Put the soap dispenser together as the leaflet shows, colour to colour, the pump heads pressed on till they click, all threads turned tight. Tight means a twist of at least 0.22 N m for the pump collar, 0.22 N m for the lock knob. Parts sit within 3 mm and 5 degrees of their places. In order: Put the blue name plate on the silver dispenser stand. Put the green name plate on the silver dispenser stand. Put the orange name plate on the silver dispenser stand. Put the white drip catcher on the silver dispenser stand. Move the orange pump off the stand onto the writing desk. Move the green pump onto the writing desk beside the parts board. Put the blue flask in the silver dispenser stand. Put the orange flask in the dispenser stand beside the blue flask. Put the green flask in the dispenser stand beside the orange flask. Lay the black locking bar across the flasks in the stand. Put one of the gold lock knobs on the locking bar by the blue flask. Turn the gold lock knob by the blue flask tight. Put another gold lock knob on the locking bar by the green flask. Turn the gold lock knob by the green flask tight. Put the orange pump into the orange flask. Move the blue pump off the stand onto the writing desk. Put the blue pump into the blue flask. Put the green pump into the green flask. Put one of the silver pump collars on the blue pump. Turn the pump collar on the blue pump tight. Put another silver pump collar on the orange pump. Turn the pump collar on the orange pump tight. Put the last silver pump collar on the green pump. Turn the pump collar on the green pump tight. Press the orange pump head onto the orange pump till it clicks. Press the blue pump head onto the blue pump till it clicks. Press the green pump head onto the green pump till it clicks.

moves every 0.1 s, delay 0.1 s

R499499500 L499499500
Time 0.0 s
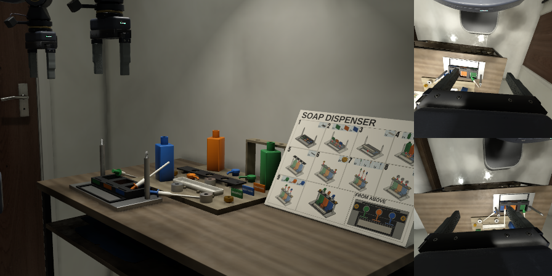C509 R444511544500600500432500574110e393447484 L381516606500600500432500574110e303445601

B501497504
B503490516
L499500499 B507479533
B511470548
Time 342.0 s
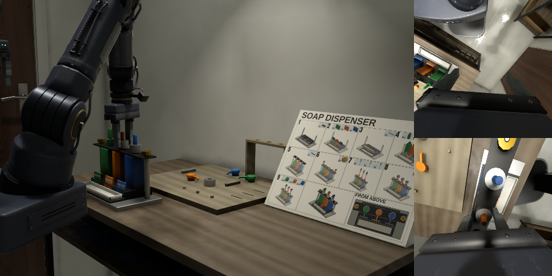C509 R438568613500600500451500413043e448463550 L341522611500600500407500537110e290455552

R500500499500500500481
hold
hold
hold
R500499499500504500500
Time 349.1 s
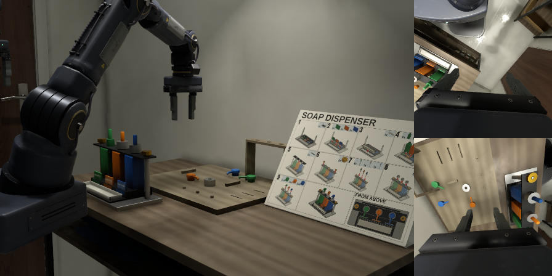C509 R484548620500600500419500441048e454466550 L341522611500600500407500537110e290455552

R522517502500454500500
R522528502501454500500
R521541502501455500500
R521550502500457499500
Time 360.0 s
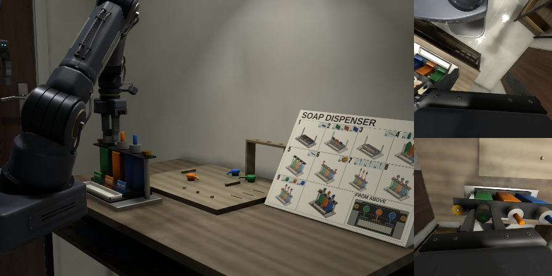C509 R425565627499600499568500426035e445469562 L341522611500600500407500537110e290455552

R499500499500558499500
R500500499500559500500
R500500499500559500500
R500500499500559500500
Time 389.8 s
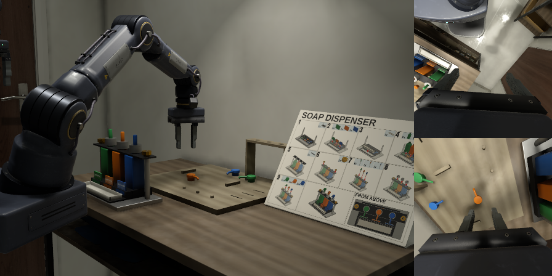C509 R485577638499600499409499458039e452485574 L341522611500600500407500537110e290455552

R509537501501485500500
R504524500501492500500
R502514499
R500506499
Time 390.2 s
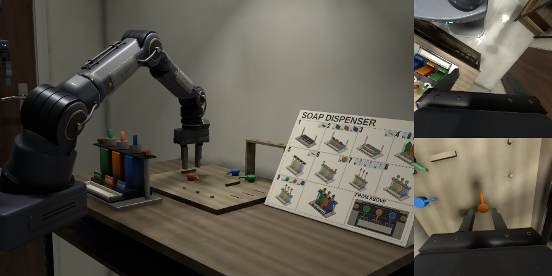C509 R489591639499600500419500442039e457495577 L341522611500600500407500537110e290455552

R500502499500500500500
hold
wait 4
R499499500
hold
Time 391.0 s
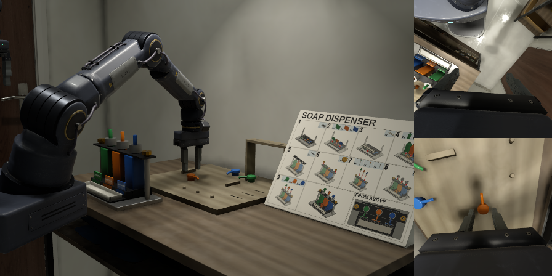C509 R489592639500600500419500441039e458495578 L341522611500600500407500537110e290455552

R499499500
hold
hold
R499503499
R499507499500499500500
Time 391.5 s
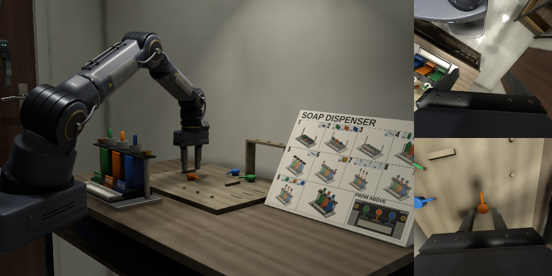C509 R488592639500600500419500441039e458496578 L341522611500600500407500537110e290455552

R499513499500498500500
R499516499
R499515499
R500509500
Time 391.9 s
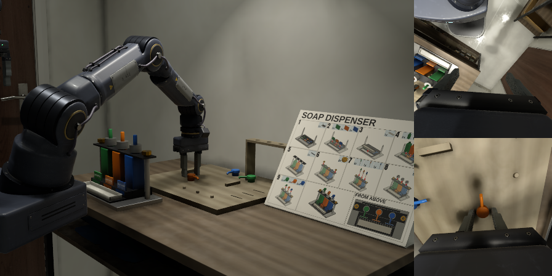C509 R488598639499600500420499440039e458498579 L341522611500600500407500537110e290455552

R500504500
hold
hold
R500499499500500499480
hold
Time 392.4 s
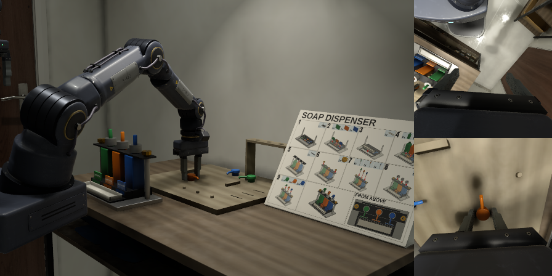C509 R488600639500600500420500440039e458500580 L341522611500600500407500537110e290455552

hold
R499499499
hold
hold
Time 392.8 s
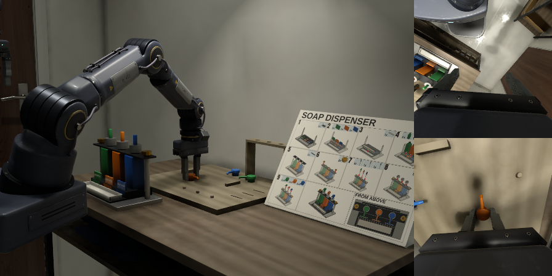C509 R488600639500600500420500440029e458500580 L341522611500600500407500537110e290455552

hold
hold
R499496498500501500500
R496491497500503500500
R490484494500508500500
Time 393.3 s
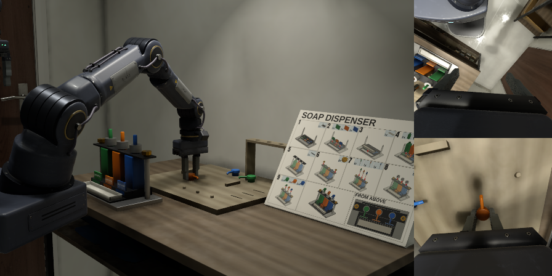C509 R488599639500600500419500441028e458499580 L341522611500600500407500537110e290455552

R482477491500515500500
R474469486500523500500e477465491
R467464482500528501500
R463461480500531500500
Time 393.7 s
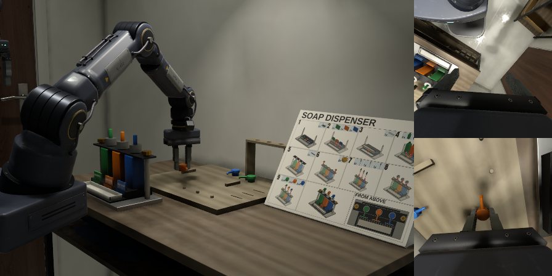C509 R480589635500600500407500463028e452489577 L341522611500600500407500537110e290455552

R461460479499533500500
R460460479499534501500
R459459478499535501500
R459460478500535500500
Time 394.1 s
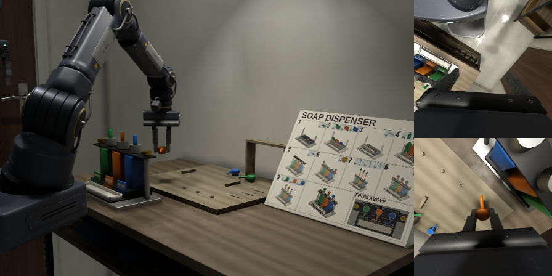C509 R464573627500600500400500509028e440472568 L341522611500600500407500537110e290455552

R460461479499534500500
R460460479499535500500
R463463480499533500500e470480470
R469470483500528500500e475485475
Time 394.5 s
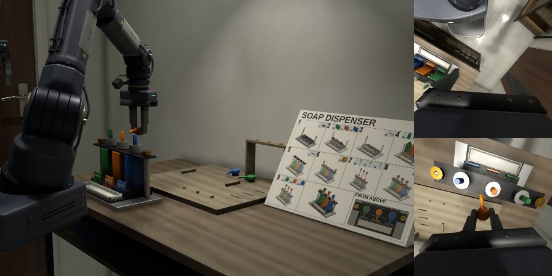C509 R447557618500600500416500555028e427460556 L341522611500600500407500537110e290455552

R474478486500523500500
R483489490500515500500
R490499494499508500500
R497505497
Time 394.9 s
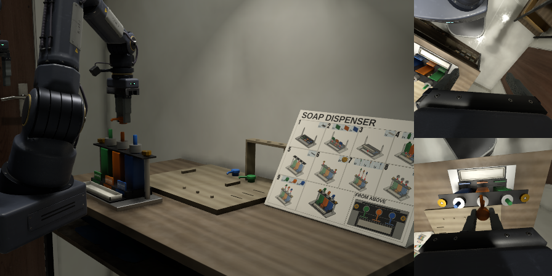C509 R438549613500600500435500576028e418455547 L341522611500600500407500537110e290455552

R499507498500501501500
R500506498
R500503499
R500501500
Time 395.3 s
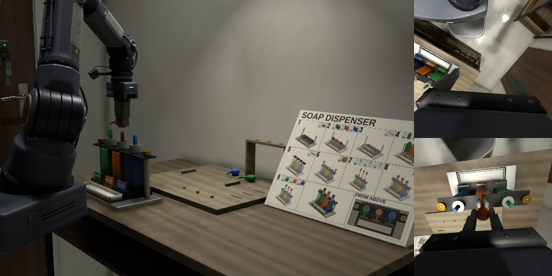C509 R437552613499600499436500577028e418455548 L341522611500600500407500537110e290455552

hold
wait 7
R500501498
R501503497
R501504497
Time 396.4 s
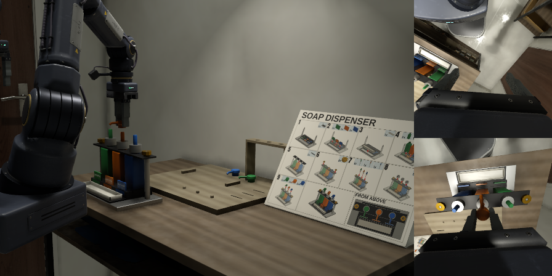C509 R437552613499600499436500577028e418455548 L341522611500600500407500537110e290455552

R501505498
R500505499
R500505499
R500504499
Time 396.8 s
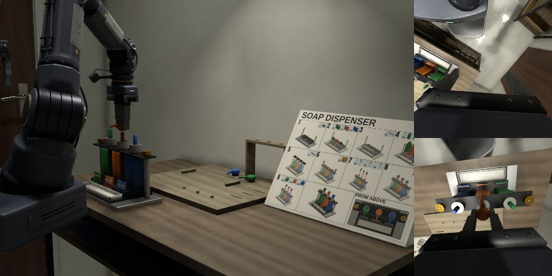C509 R438554613499600499436500577028e418456549 L341522611500600500407500537110e290455552

R500504499
R500503499
R500503499
R500499499
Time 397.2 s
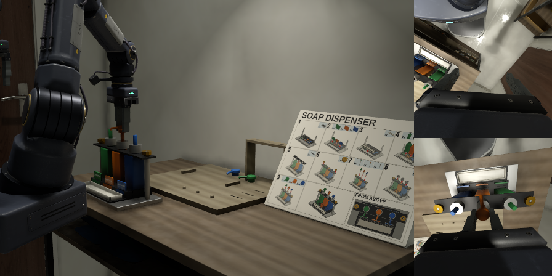C509 R438556613499600499436500577028e418456549 L341522611500600500407500537110e290455552

hold
hold
hold
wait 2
R500502499
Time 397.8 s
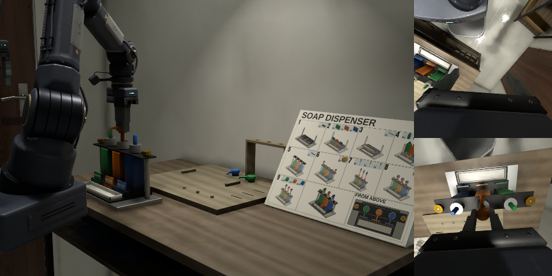C509 R438556613499600499436500577028e418456549 L341522611500600500407500537110e290455552

R500504499
R500506498
R500508498
R500510498
R500512498
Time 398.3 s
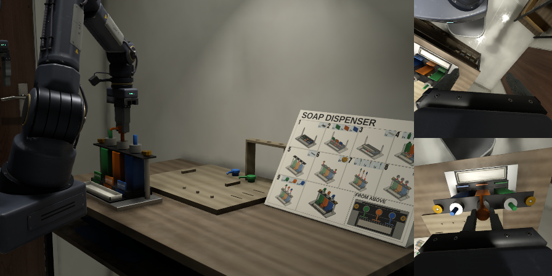C509 R437556613499600500436500577028e418456550 L341522611500600500407500537110e290455552

R500514498
R500515498
R500515498
hold
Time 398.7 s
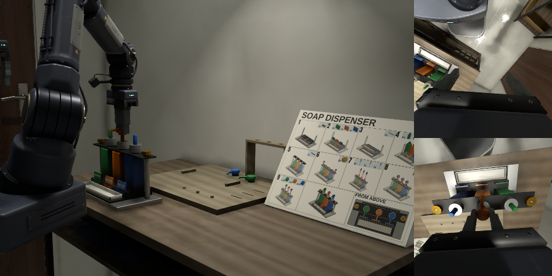C509 R437558613500600500436500577028e418456550 L341522610500600500407500537110e290455552

hold
R500508498
R500505498
R500502498
R500499498
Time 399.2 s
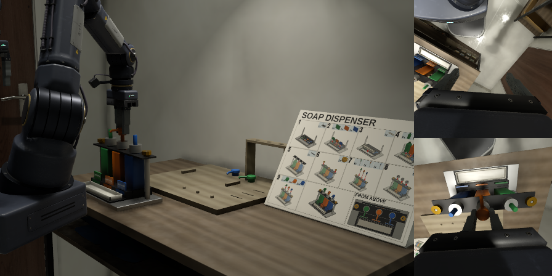C509 R437558613499600500436500577028e418457550 L341522611500600500407500537110e290455552

R500498498
R500497498
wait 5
R500499499
hold
hold
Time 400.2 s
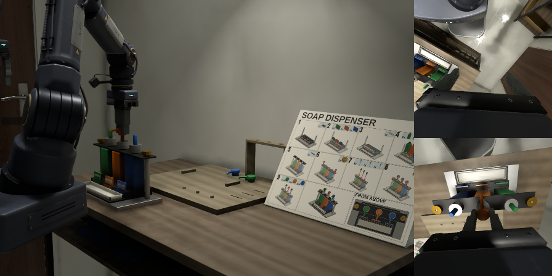C509 R437558613499600500436500577028e418456550 L341522611500600500407500537110e290455552

hold
hold
hold
hold
hold
R500499499500500500510
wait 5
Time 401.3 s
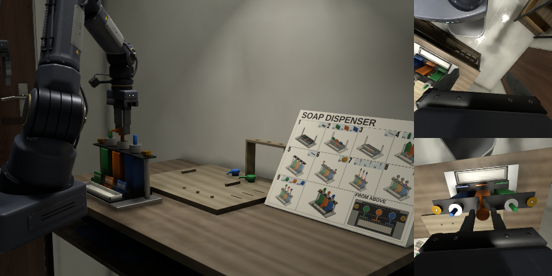C509 R437558613499600499436500577038e418456550 L341522611500600500407500537110e290455552

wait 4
R501500498
hold
hold
R500500499
hold
hold
R500497499
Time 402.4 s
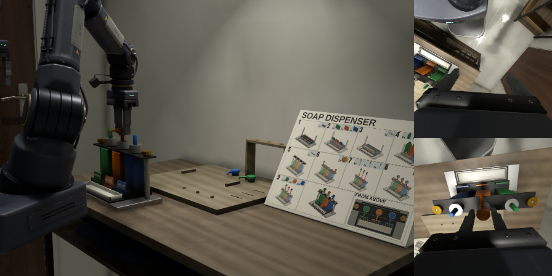C509 R438558613499600499436500577038e418456550 L341522611500600500407500537110e290455552

R500492499
R502484499
R503477500
R510473504501501498500
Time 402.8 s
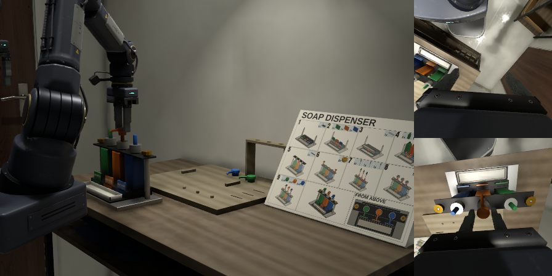C509 R438555613499600499436500577038e419456549 L341522611500600500407500537110e290455552

R520474509502501496500
R534480515504502494500
R547487521505503492500
R556493526506503490500
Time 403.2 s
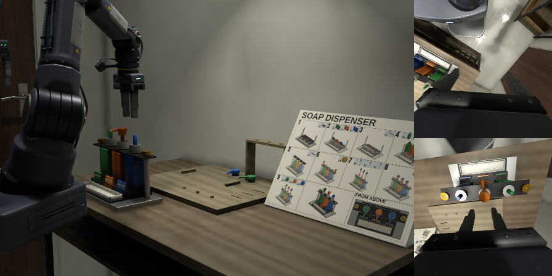C509 R445545617504600502438501578038e420455547 L341522611500600500407500537110e290455552

R559497528507503489500
R560499528508503488500
R560499528508504488500
R562499529508504489500
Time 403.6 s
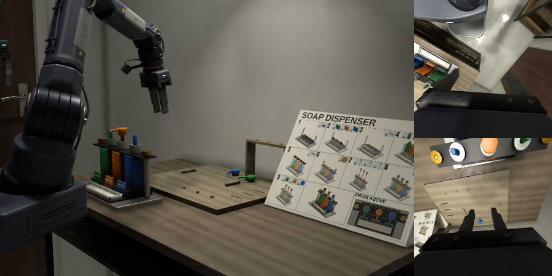C509 R469543628519598511441503581038e424460556 L341522611500600500407500537110e290455552

R560499528508503489500
R557505527508503489500
R552513525507503490500
R543525521506502492500
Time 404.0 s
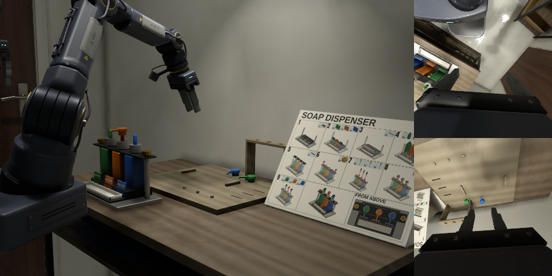C509 R494544640534592519446503584038e431468566 L341522611500600500407500537110e290455552

R535537517506501493500
R529548513505501494500e511531525
R524555511504501495500e510535525
R522558510504501496500e512539524
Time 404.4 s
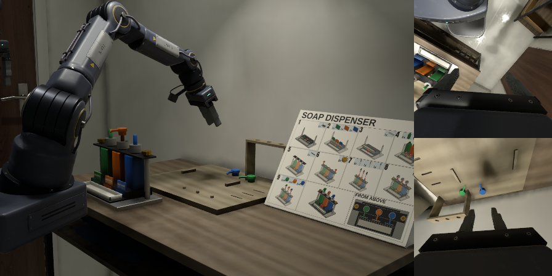C509 R509558648544587524448502586038e437480576 L341522611500600500407500537110e290455552

R521558510504501497500
R519550509503501497500
R516543508502501498500
R512530506502500498500
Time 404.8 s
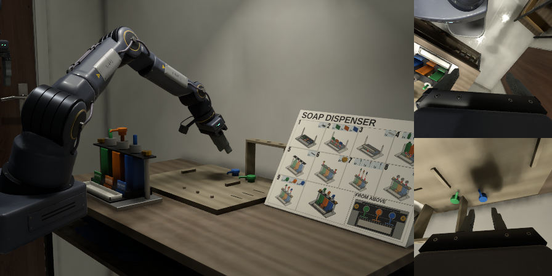C509 R519581652548583527450501587038e442496585 L341522611500600500407500537110e289455552

R509519504
R505510502
hold
hold
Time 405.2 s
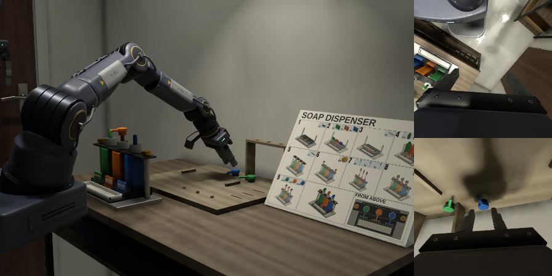C509 R523590654550582528450500587038e446505587 L341522611500600500407500537110e289455552

hold
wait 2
R500500499
R502503500500501500500
R504507502
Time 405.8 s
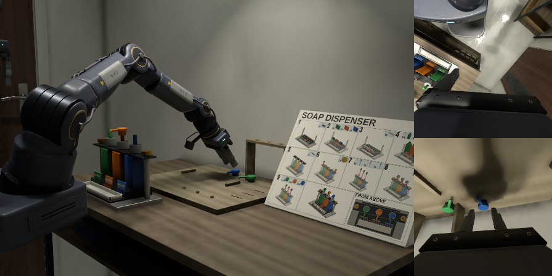C509 R523590655550582529450500587038e446505587 L341522611500600500407500537110e290455552

R507512504500502500500
R509516505
R509516504
R507512503
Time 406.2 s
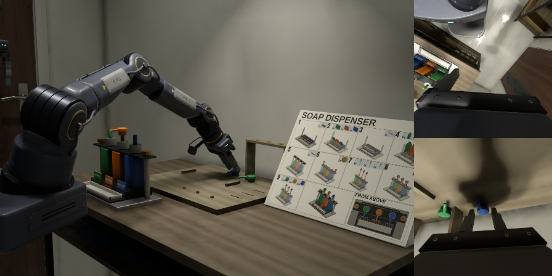C509 R526596657550582527452501588038e448511589 L341522611500600500407500537110e290455552

R504505502
hold
hold
R500499499501500500481
hold
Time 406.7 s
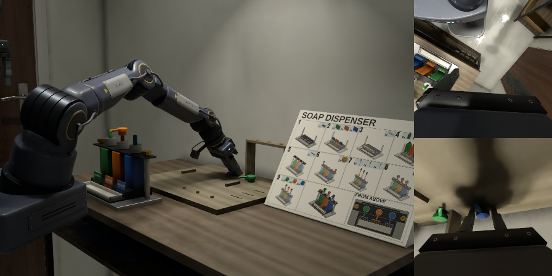C509 R527599657550582527452500588038e450516589 L341522611500600500407500537110e289455552

hold
hold
hold
hold
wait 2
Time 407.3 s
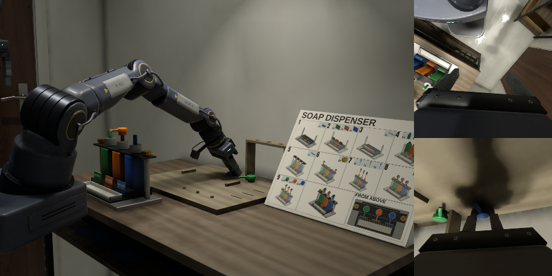C509 R527599657550582528452500588028e451516589 L341522611500600500407500537110e289455552

R499498499
hold
R500498500
hold
R500499499
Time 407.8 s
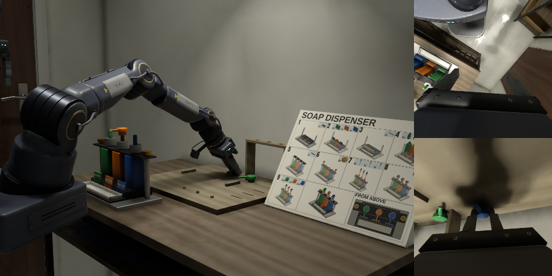C509 R527598658550582528452500588028e450516589 L341522611500600500407500537110e289455552

hold
R498495498
R495491496
R488484491
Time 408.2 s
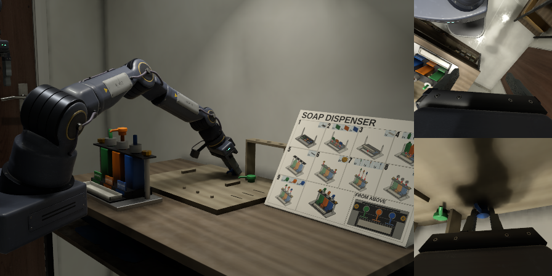C509 R527597657550582528452500588028e450515589 L341522611500600500407500537110e289455552

R480479485500501500500
R471471478
R464467472499501500500
R460466469499501500500
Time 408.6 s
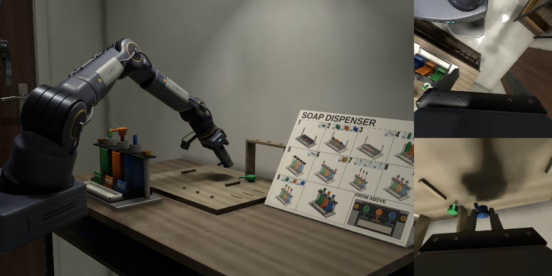C509 R518588651550582528452499588028e443502587 L341522611500600500407500537110e289455552

R458468467
R456470466500502500500
R455471465
R453471464
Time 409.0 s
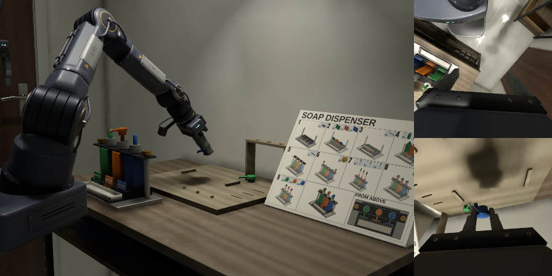C509 R500575637551582527454499589028e427482580 L341522611500600500407500537110e290455552

R455472465499502501500
R454472465
R454472465499502500500
R454472464
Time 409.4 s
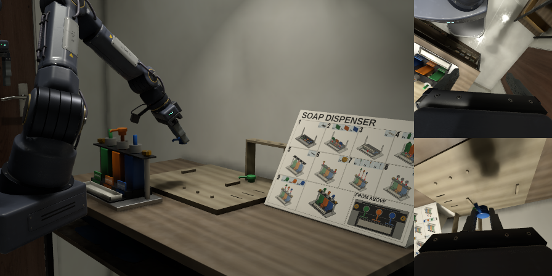C509 R481564623551582526455500589028e410468567 L341522611500600500407500537110e290455552

R455473465
R456473465500502500500
R456473466
R461477470
